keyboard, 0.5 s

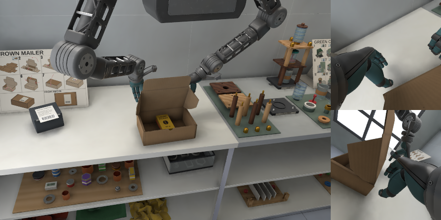R 111 654 1100, -23 97 -12, -92 -25 -29, 50, tips 15 14 124, 21 79 126, 4 79 126, -12 79 122. L -74 661 1080, 23 95 -21, 23 -27 -94, 50, tips 15 -14 125, 21 -79 125, 4 -79 125, -12 -80 122. Base. Camera 762, 3 55 84, 100 -5 0

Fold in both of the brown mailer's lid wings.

R> d5 r5 s4 k12 e15 j8 L> a26 r7 s17 i13 e19 l10
